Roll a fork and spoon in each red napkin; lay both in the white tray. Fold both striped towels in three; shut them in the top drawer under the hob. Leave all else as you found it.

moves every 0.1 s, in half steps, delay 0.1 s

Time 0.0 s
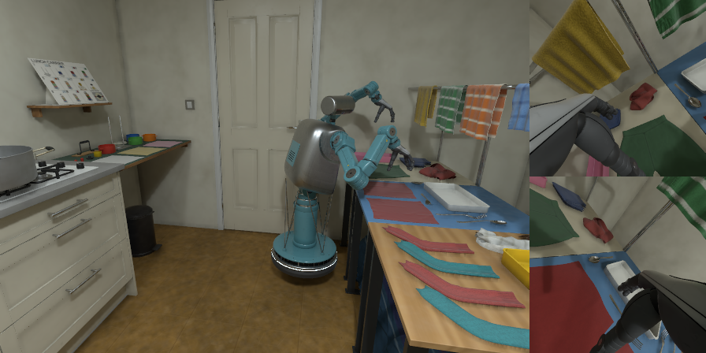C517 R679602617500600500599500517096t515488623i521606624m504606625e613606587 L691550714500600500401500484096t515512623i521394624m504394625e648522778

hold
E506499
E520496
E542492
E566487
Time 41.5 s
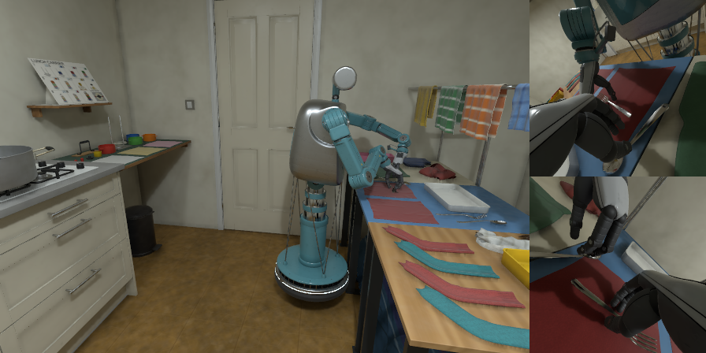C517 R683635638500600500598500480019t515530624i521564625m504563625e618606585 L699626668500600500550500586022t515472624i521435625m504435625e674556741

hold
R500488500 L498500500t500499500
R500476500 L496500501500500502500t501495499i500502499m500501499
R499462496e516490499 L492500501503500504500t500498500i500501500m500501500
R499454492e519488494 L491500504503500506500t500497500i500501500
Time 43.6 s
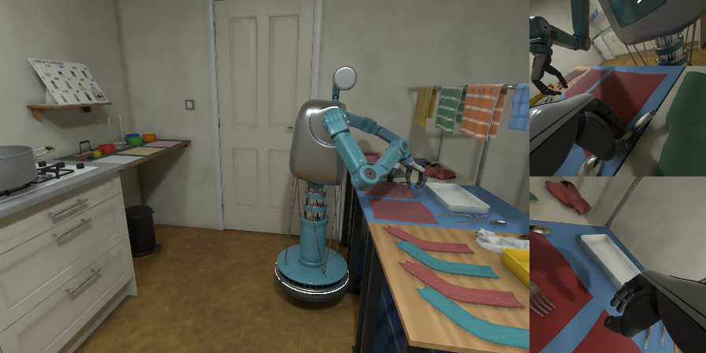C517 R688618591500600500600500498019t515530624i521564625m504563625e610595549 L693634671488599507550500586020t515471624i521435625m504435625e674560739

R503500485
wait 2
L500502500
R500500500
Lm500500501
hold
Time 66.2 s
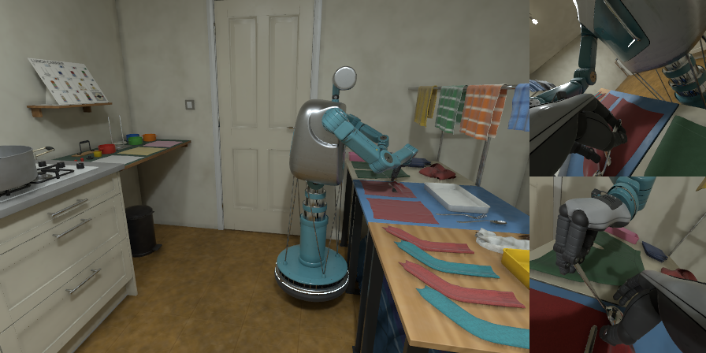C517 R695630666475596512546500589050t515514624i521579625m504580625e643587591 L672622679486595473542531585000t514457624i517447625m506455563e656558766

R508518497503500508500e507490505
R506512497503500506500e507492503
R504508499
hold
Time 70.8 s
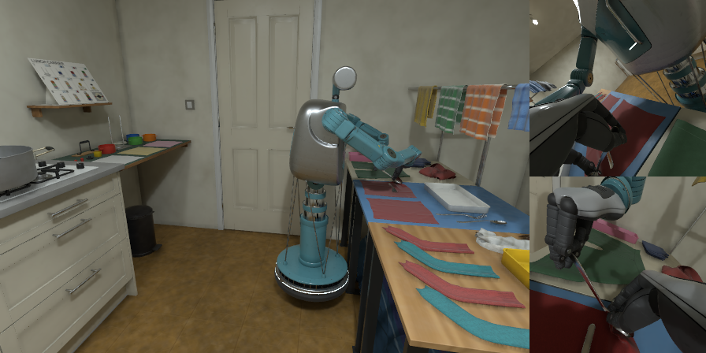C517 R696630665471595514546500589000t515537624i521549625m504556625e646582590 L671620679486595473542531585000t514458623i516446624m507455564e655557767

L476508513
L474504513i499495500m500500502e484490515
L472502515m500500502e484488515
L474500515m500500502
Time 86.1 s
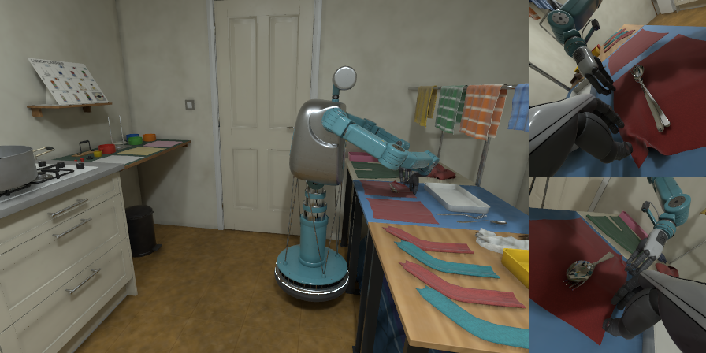C517 R700633614500600499522500598028t515525625i521568625m504568625e639572552 L706633655499600500494500600027t515474624i521432625m504432625e673563738

R500512500 L498512500
L498506500
hold
hold
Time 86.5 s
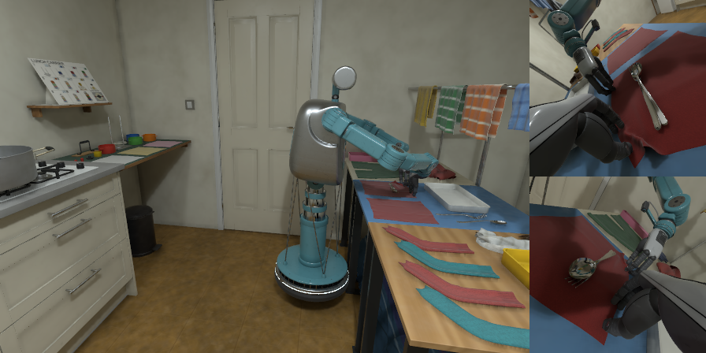C517 R700635614500600499522501598028t516525625i521568625m504568625e639573553 L706635655500600500493500600027t515475624i521433625m504433625e673564738

R500504502t500507500i500495500m500495500 L500506500t500494500i500505500m500505500
R501504504 L500506498
R501504506i500495500m500495500 L499506496i500505500m500505500
R501504506t500507500i500495500m500494500 L499506494t500494500i500505500m500505500
R501504508t500506500i500495500m500495500 L499506492t500494500i500505500m500505500
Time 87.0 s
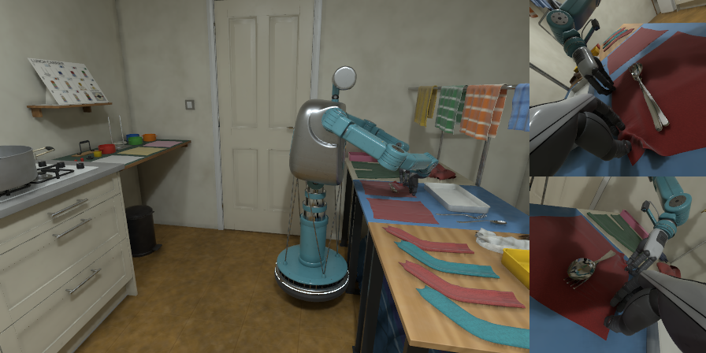C517 R700635614500600499522501598017t515531625i521563625m504563625e639573553 L706635654500600500493500600019t515471625i521438625m504437625e673564737

R501504508t500506500i500495500m500494500 L499506492t500494500i500505500m500505500
R501504508t500507499i500495500m500494500 L501508492t501493499i500505500m500505500
R501506506t500507499i500495500m500494500 L501508492t501492499i500505500m500505500e504498491
R501504506t500506500i500494500m500494500 L499508494t501491499i500506500m500505500
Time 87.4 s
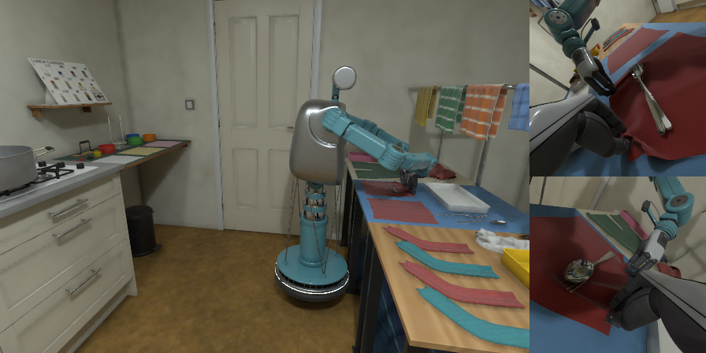C517 R700635616500600499522501598004t515538625i521557626m504556626e639573554 L706634653500600500493500600009t515468625i521444626m504443625e674564736

R501504504t500505500i500494500m500494500 L499508496i500506500m500505500
Rt500506499i500493499m500494499 Lt500494500i500506500m500505500
Rt500506499i500493498m500494499 Lt500494500i500506499m500505500
Rt501506498i499496498m501497498 Lt500497499i500504499
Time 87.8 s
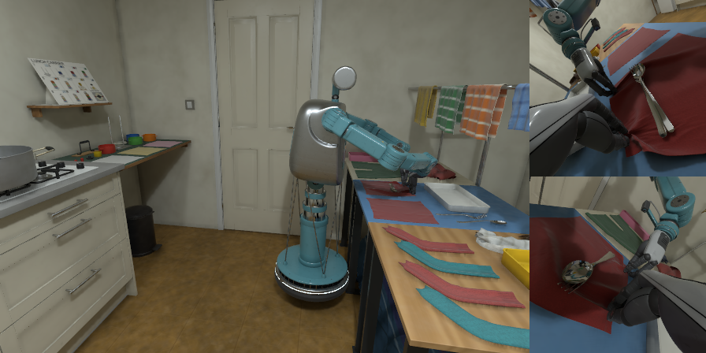C517 R700635617500600499522500598000t515541625i522551626m504550626e640573555 L706634652500600500493500600000t515463625i521449626m504448626e674563735

Rt501513495i499493497m501495497 Lt501489496i499507498m500503498
Rt502520492i498489495m501493496 Lt502481493i499512495m501506496
Rt502521492i498488495 Lt502476491i498515494m501507496
hold
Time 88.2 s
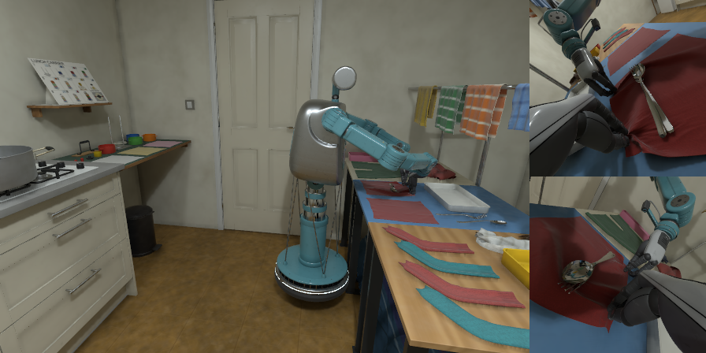C517 R700635617500600500522500598000t514543624i522550625m504550626e640573555 L706634652500600500493500600000t515462625i522451625m504450625e674563735

hold
hold
Ri500486494
R500500500500500498500 L498502500500500498500
R496492501499500496500 L496494501499500494500
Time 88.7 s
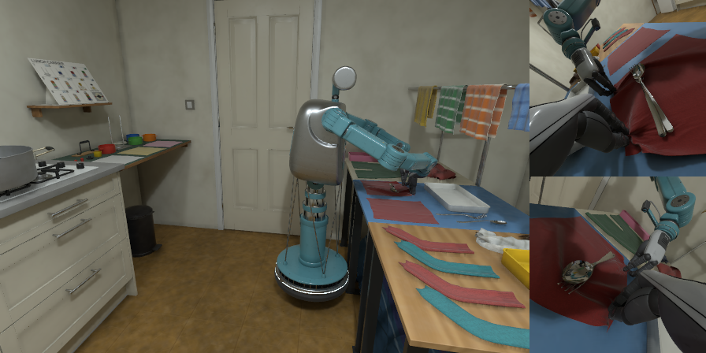C517 R700635617500600500522500598000t514544624i520551625m504550626e640573555 L706634652500600500493500600000t515462625i523452625m505450625e674563735

R492480499499500492500i497488495 L490482502498500490500
R486468501497500486500 L487472505497500486500
R480466502497500484500 L480468504495500485500
R476468502497498484500 L475470507497500484500
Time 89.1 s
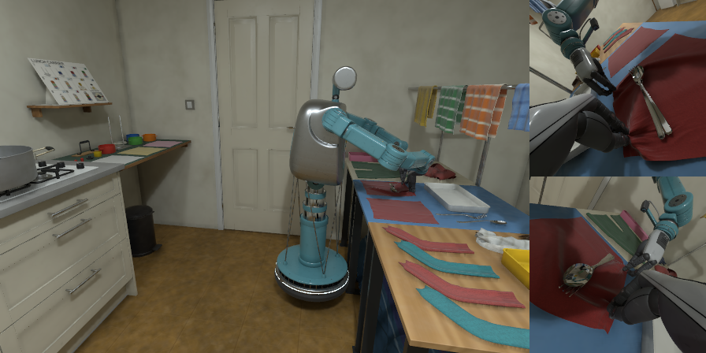C517 R699631617507600498522500598000t513545624i521550626m504550626e638572551 L704631652507600499494501600000t515461625i523452625m505451625e674561739

R472470505497498486500e482482469 L471472507497500484500
R471474505497500486500 L471478505497502484500
R469478506499500484500 L471484505497504484500
R467486506499500484500 L472490505499508486500
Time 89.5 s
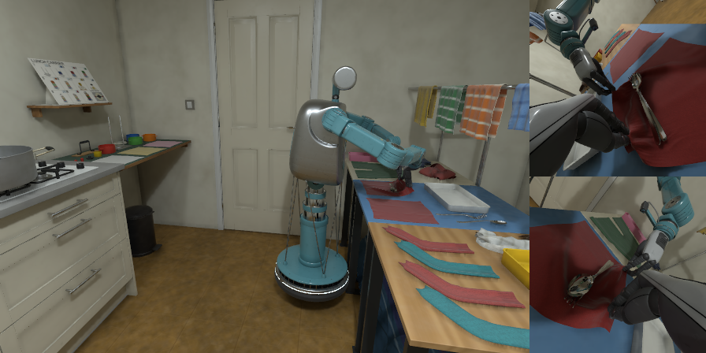C517 R694625618518598496522500598000t513545624i521551626m504550626e634568544 L699625654518598497494504600000t515461625i523452625m505451625e671558745

R466490504497500486500 L472492505499510486500
R467492506497500486500 L474494505501510486500
R471494505497500486500 L478496504500508488500
R474498505498500490500 L482498501500508490500
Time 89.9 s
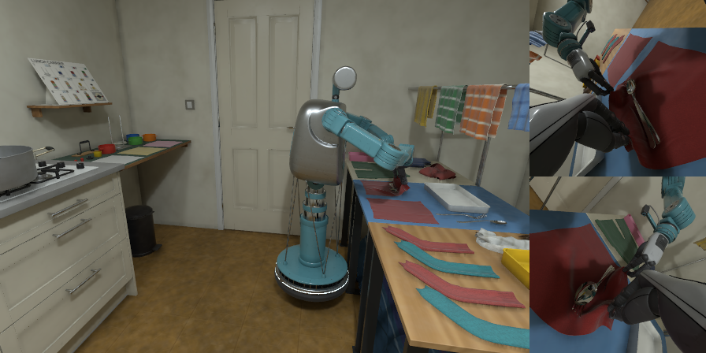C517 R687622619529596495521499598000t513545624i521551626m504550626e629569540 L694623655529596495501505600000t515461625i523452625m505451625e669559749

R484498503499500494500 L488500502
L496500501
L500500500500500500500
hold
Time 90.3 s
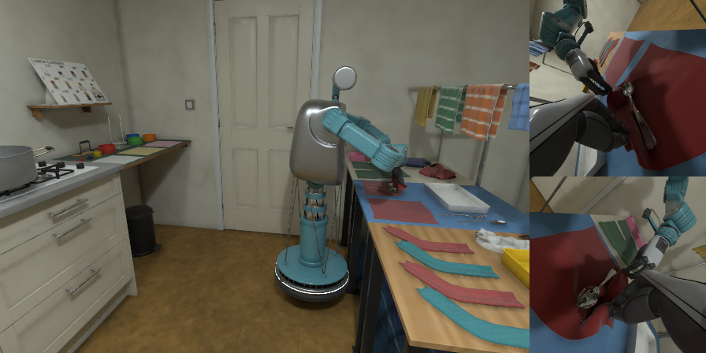C517 R684621619534594494521499598000t513545624i521551626m504550626e626570538 L691623655533594494505505600000t515461625i523452625m505451625e668560751

hold
R496502501499500496500 L496500503499500496500
R492502501499500494500 L492502503501502494500
R486502501498500490500 L488504502501504492500
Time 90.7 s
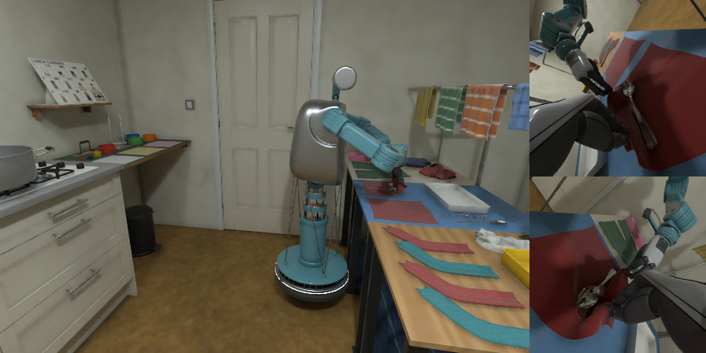C517 R684621619535594494521499598000t513545624i521551626m504550626e626570538 L691623655534594494505505600000t515461625i523452625m505451625e667560751

R484504499498500488500 L484504503500504488500
R480508502497500486500 L480504504499504486500
R478506502497500484500 L479506506499504484500
R478508502497500484500 L481508506499504484500
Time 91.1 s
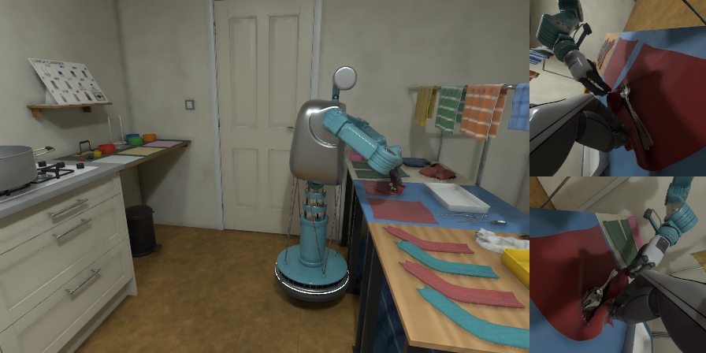C517 R681622620542590492521498598000t512546624i521550626m504548625e622572537 L688623656541591493508504600000t515461625i523452625m505451625e665563753

R478510502497500484500 L481508506499504484500e486514511
R478510502497500484500 L480508504499504484500
R478510502497500482500t502498500i500499499m500502500 L479510506499504482500
R480514502497500482500i500499500 L479512506499504482500
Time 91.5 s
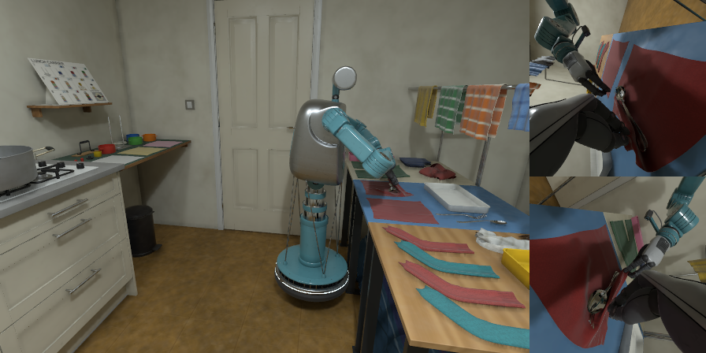C517 R676624620553585490521498598000t513546624i521551626m504548625e616577536 L685625657552585491512504599000t515461625i523452625m505451625e662567755

R480516504495500485500t502500500i500498499e476520500 L481514506499502482500
R480516504497500484500t502506498i500494498m500499499e476520502 L482518503499502484500
R480518504497500484500t501502500i500496499m500500499 L480520504499502484500
R482518501497500484500t501501499i500497499 L480518504499502484500
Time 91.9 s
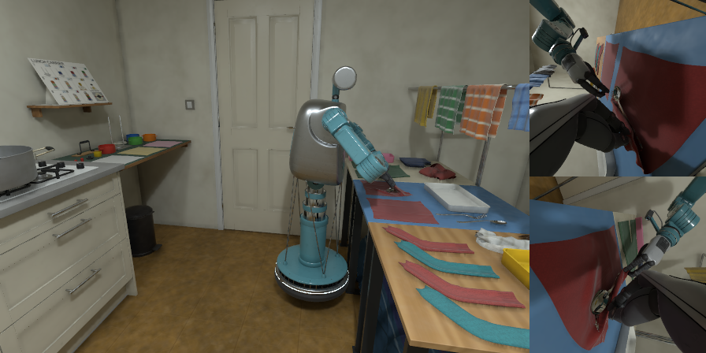C517 R673626620563577488521498598000t514544624i521552626m504550625e611581536 L681628658562578489514503599000t514461625i523452625m505451625e657573757

R484516501497500486500 L483516505497502486500
R488514502498500490500i500498499m500500501 L489514504498500490500
R492510501499500492500t501502499m500500501 L492512501499500492500
hold
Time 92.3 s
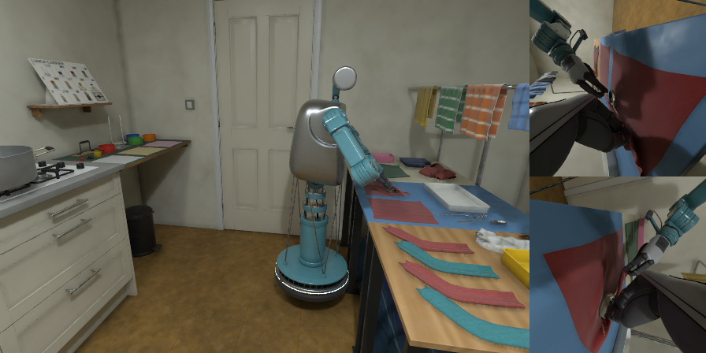C517 R669629621570571487521498598000t513542624i522549625m504550625e605586537 L678631659569571487515503599000t514461625i523452625m505451625e652578758

Rt501502499i500502500 L498502500
R500500500
Rm500500499
Rt501503499m500499499
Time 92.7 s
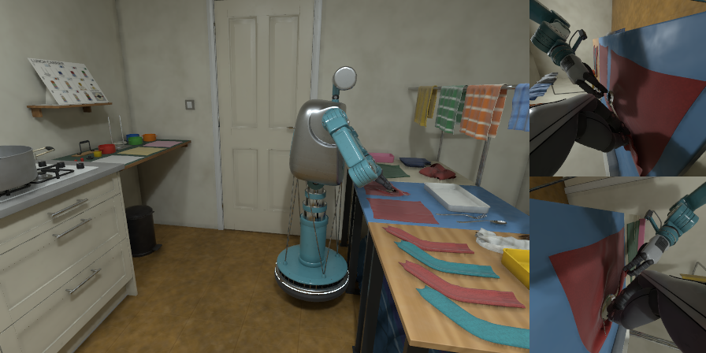C517 R669630621571569487521497598000t513541624i522549625m504550626e604586537 L677631659571570487515503599000t514461625i523452625m505451625e651579759

Rt501504499i500501500
hold
hold
Rt501503499i501502500
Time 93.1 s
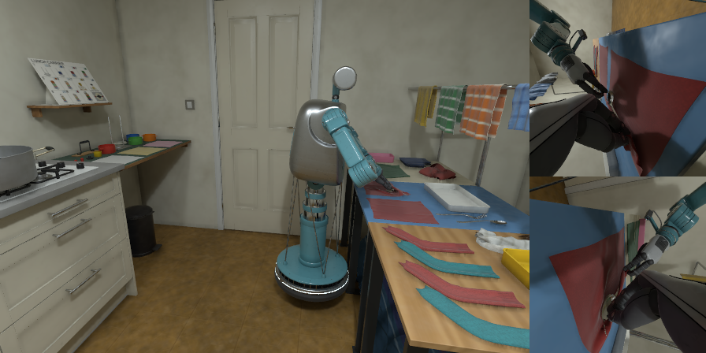C517 R669630621571569487521498598000t513541624i521549625m504550625e604586537 L677631659570570487516503599000t514461625i523452625m505451625e651579759

hold
hold
hold
hold
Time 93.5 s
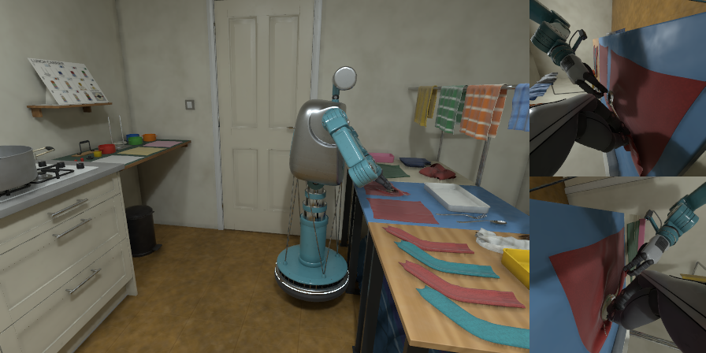C517 R669630621571569487521498598000t513541624i522548625m504550625e604586537 L677631659570570487516503599000t514461625i523452625m505451625e651579759

hold
hold
hold
hold
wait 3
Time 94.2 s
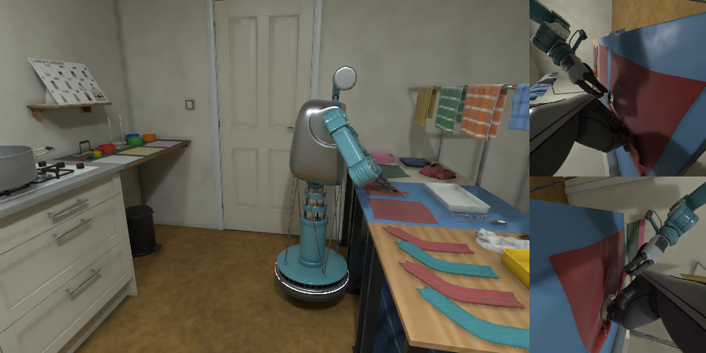C517 R669630621571569487521498598000t513541624i522548625m504550625e604586537 L677631659570570487516503599000t514461625i523452625m505451625e651579759

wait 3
Ri501503501
hold
hold
Ri500502500
Rt500502499i500501500
hold
hold
Rt501503499
R502494500501500504500t501501499i501506501m500502500
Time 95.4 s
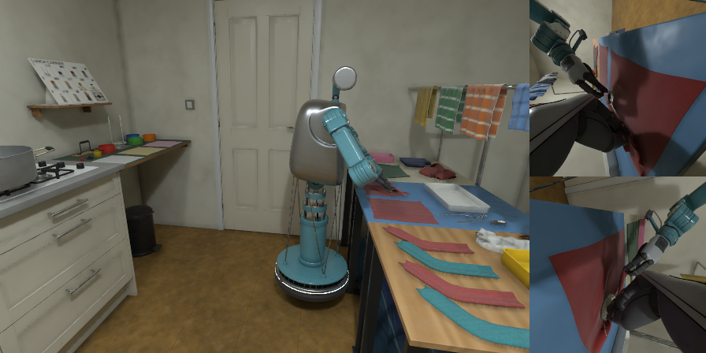C517 R669630621571569487521498598000t513541624i522549625m504550625e604586537 L677631659570570487516503599000t514461625i523452625m505451625e651579759

R506488497502500510500t500491501i502512502m500510501
R509480496503500516500t500482501i501521502m500514501
R511474494504500522500t501481500i501521501m501517500
R515472491505500526500t501487500i500516500m501513500
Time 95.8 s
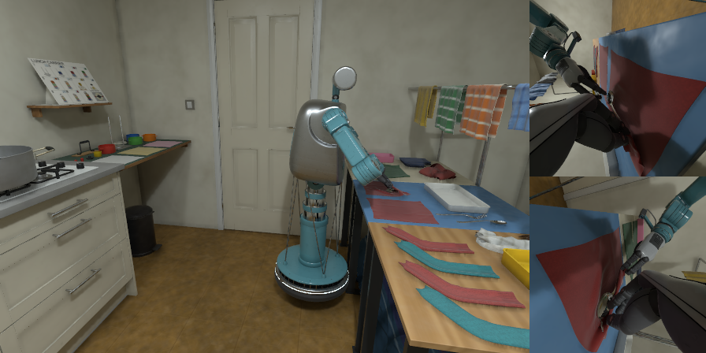C517 R670627620565575488521498598015t513530624i523561628m504560626e607584536 L677631659570570487515503599000t514461625i523452625m505451625e651579759

R519474490505500526500i499507498
R521476490507506525500t501499500m500503500
R523480490509512525500
R524482489510514523500i499500500
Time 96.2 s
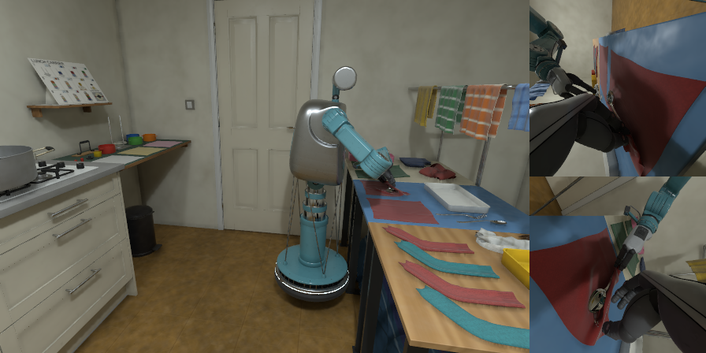C517 R673622618550586490524497597034t514522624i522571626m504570625e614576534 L677631659570570487515503599000t514461625i523452625m505451625e651579759

R526484489510516521500
R530486488510516521500
R532488486510516521500t501501500i499499499
R534488486510516521500
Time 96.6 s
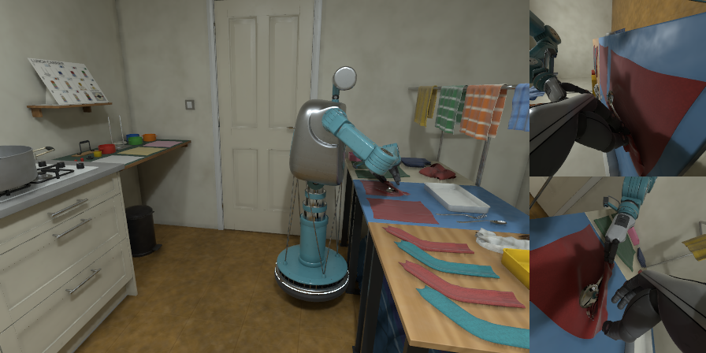C517 R679619616534594492535495593033t515522624i522571626m504570625e619572535 L677631659570570487515503599000t514461625i523452625m505451625e651579759

R532490488510516523500
R533492490510516523500
R533494490510518521500
R531498494508520519500
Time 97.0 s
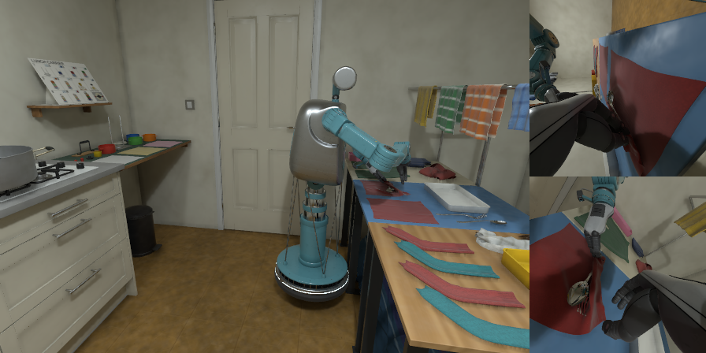C517 R685617613518598496547495588032t515523624i521570625m504570625e623569536 L677631659570570487515503599000t514461625i523452625m505451625e651579759

R530506497505520517500
R528510499505520515500
R526512499505518513500
R520510500502514510500
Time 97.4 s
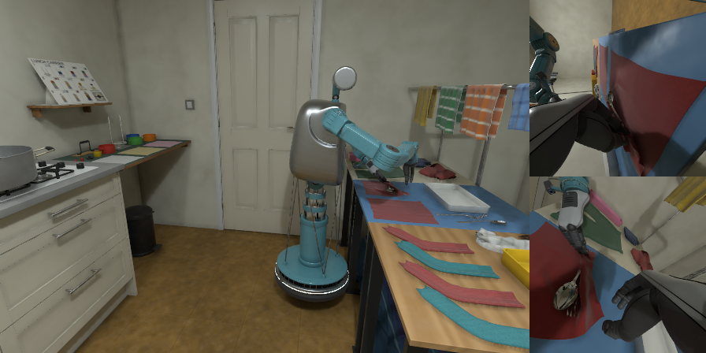C517 R691619613505600499560498580032t515523624i521570625m504570625e627570539 L677631659570570487515503599000t514461625i523452625m505451625e651579759

R514508501501510506500
R508504501501506504500
R502502500
hold
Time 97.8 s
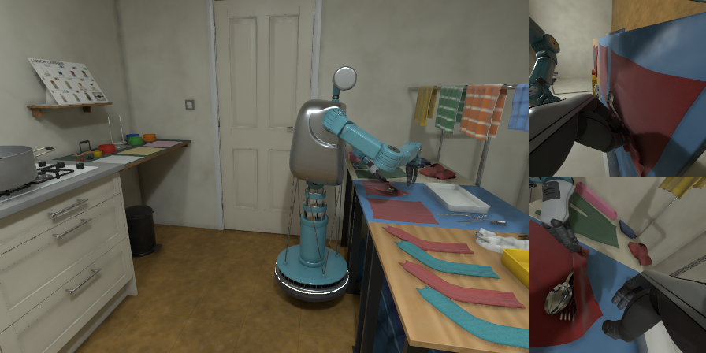C517 R693620613500600500565500576032t515523624i521570625m504570625e630571542 L677631659570570487516503599000t514461625i523452625m505451625e651579759

hold
hold
R500502502500504500500t500496500i500504500m500504500
R501502504500510500500t500494500i500506500m500507500e500498500
R499502506500514500500m500506500
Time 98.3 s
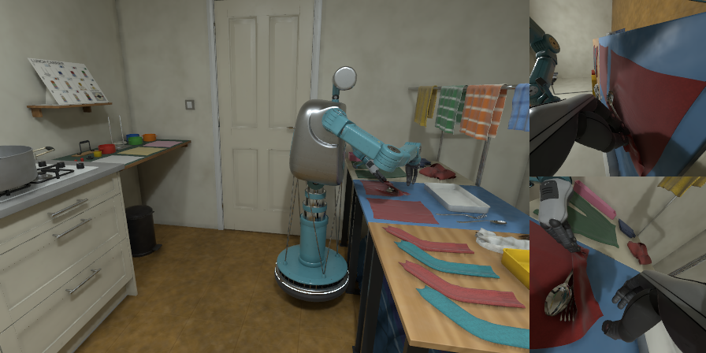C517 R693620613500600500567500574036t515522624i521572625m504572625e630571542 L677631659570570487516503599000t514461625i523452625m505451625e651579759

R499502508500520498500
R500504512500524500500
R501502514502526500500
R501504514502526500500
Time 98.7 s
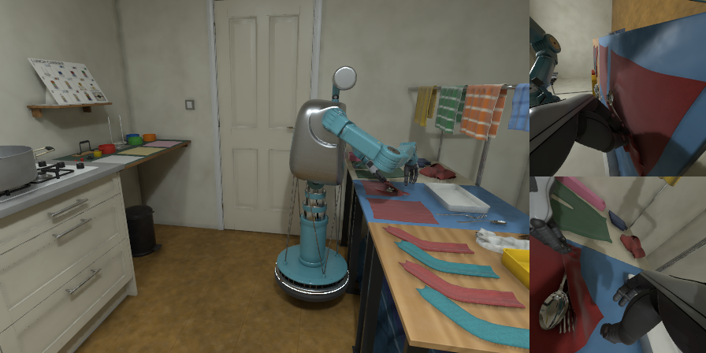C517 R693621615500600500577500564044t515517624i521576625m504577625e630572543 L677632659570570487515503599000t514461625i523452625m505451625e651579759

R501506514500526500500
R501504514500526500500
R499504514500526500500
R499504514500526500500
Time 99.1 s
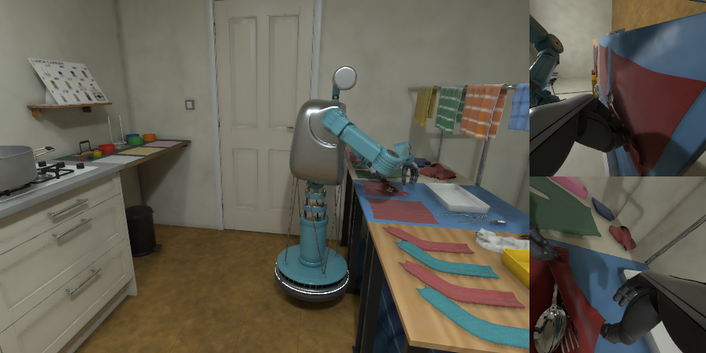C517 R693622618500600500588500547044t515517624i521576625m504577625e630576546 L677632659570570487515503599000t514461625i523452625m505451625e651579759

R499506514498528500500
R499506516500528500500
R499506516500526498500
R499506514500524500500
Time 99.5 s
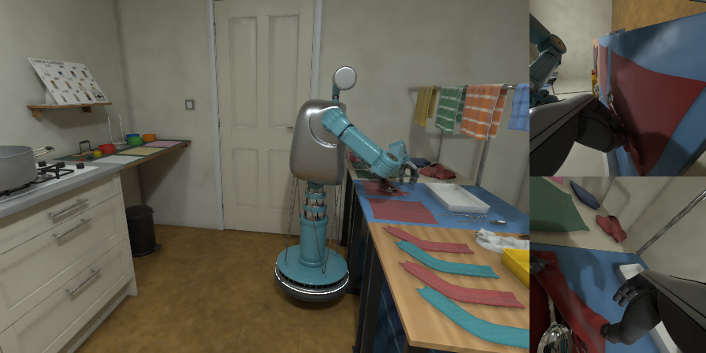C517 R693623622500600500596500529044t515517624i521576625m504577625e632580551 L677631659570570487515503599000t514461625i523452625m505451625e651579759

R498504513500522500500
R500502510500516500500
R499502508500512500500
hold
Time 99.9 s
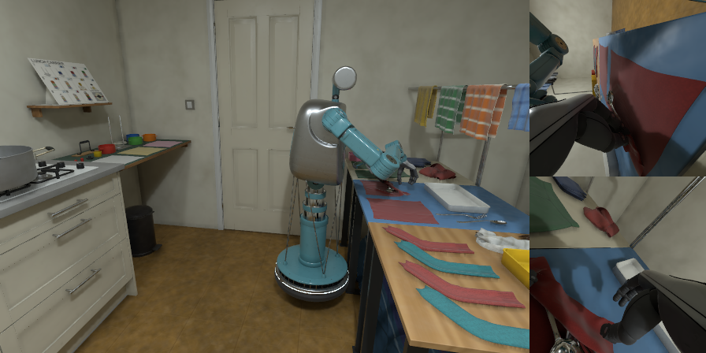C517 R693624624500600500599500515044t515517624i521576625m504577625e633583556 L677631659570570487515503599000t514461625i523452625m505451625e651579759

R500502502
hold
hold
hold
L504494499500500502500
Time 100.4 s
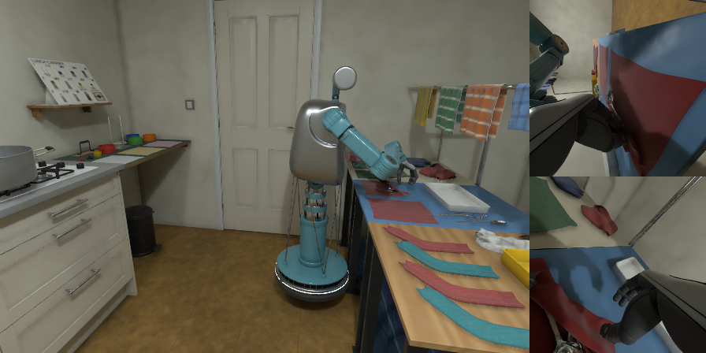C517 R693624625500600500599500513044t515517624i521576625m504577625e633584557 L677631659570570487516503599000t514461625i523452625m505451625e651579759

R502498498500502500500e506494499 L508488497501500506500
R504498497500504500500 L513482495502500510500
R506500497500506500500 L517478495503498514500
R506500499500506500500 L517476495501498516500
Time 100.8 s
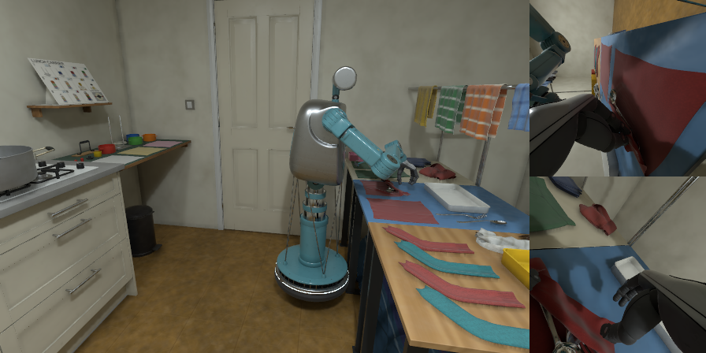C517 R693624624500600500599500511044t515517624i521576625m504577625e634583557 L679629658567573488515503599000t514461625i523452625m505451625e653577758

R506498497500506500500 L517478493501498516500
R506498497500506500500 L519480492503498516500
R508498497500506500500 L521482490503498514500
R508498499500506500500 L521482490501500514500
